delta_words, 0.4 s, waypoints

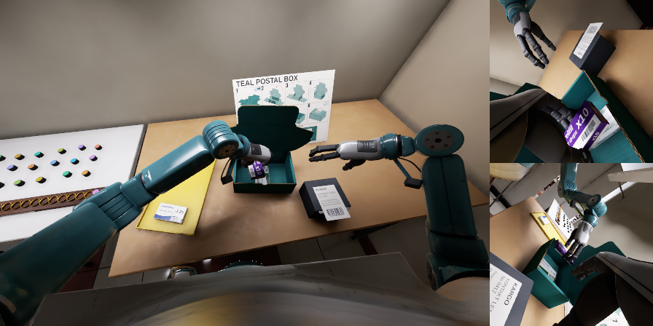R 266 415 304, -20 93 30, -95 -25 16, 96, tips 15 -12 123, 21 105 124, 4 106 126. L 35 462 333, -7 95 32, -98 -1 -20, 44, tips 15 -16 125, 21 -75 125, 5 -75 126. Base. Head -6 54. Camera 1416, 0 81 59, 100 0 0

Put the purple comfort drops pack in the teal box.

R right 0t500500500i500500500m500500500 L right 33 down 31 away 12 cw 12 close 15t501484497i500510498m499507498 B500500500
